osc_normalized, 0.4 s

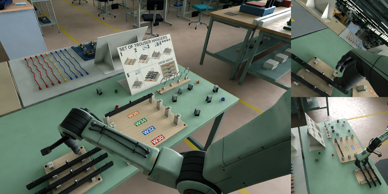R 358 555 111, 0 0 -100, 81 59 0, 26, tips 19 33 148, 30 78 150, 8 79 150, -13 48 80. Base. Camera -66 297 709, 77 -3 -63, -2 -100 2

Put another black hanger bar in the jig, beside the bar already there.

[-0.229, 0.160, -0.024, 0.000, 0.000, 0.000, 0.54, 0.000, 0.000, 0.000, 0.000, 0.000, 0.000, 0.000, 0.000, 0.000, 0.000, 0.000, 0.000, 0.000, 0.000, 0.000]
